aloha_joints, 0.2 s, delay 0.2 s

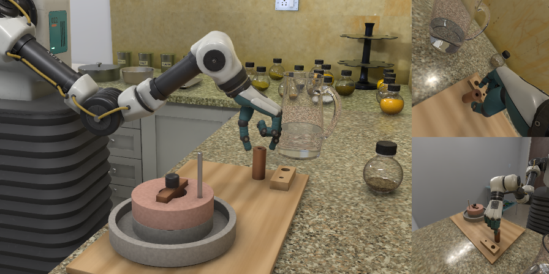R joints 49 -5 81 8 -91 -17, 644 -156 91, 0 0 -100, 93 37 0, 23, tips 15 20 124, 15 74 126, 6 43 74, -10 40 66, -22 39 60. Torso joints 314. Base. Camera 750 -1111 404, -22 93 -30, 97 24 1
[0.848, -0.089, 1.421, 0.131, -1.597, -0.290, 0.24, 0.015, 0.020, 0.124, 0.015, 0.074, 0.126, 0.006, 0.043, 0.074, -0.010, 0.040, 0.066, -0.022, 0.039, 0.060, 0.314, 0.000, 0.000, 0.000]

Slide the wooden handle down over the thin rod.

[0.821, -0.088, 1.411, 0.131, -1.560, -0.297, 0.10, 0.015, 0.028, 0.125, 0.015, 0.063, 0.126, 0.006, 0.043, 0.075, -0.011, 0.040, 0.066, -0.021, 0.039, 0.060, 0.314, 0.000, 0.000, 0.000]
